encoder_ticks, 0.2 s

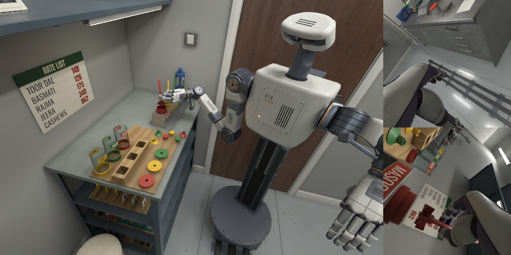R joints -7 -5 90 128 86 -67 -140, 239 -605 1048, 53 -85 -2, 85 52 10, 6, tips 15 34 124, 23 53 125, 6 55 126, -10 43 56, -22 42 51. L joints 116 88 -92 140 -100 82 -127, 400 310 1142, 0 0 -100, -100 0 0, 96, tips 15 12 123, 21 -106 124, 4 -106 125, -13 -107 122, -28 -104 102. Torso joints 736. Base. Camera 850 184 1589, -60 -52 -61, -70 72 7
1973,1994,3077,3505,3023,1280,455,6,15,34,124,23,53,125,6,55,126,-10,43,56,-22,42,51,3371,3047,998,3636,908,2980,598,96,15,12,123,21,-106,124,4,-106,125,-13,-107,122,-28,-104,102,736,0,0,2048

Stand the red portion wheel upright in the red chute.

1973,1980,3079,3490,3045,1278,412,0,16,44,121,23,47,123,6,51,123,-10,43,56,-21,41,52,3371,3047,998,3636,907,2980,598,96,15,12,123,21,-106,124,4,-106,125,-13,-107,122,-28,-104,102,736,0,0,2048
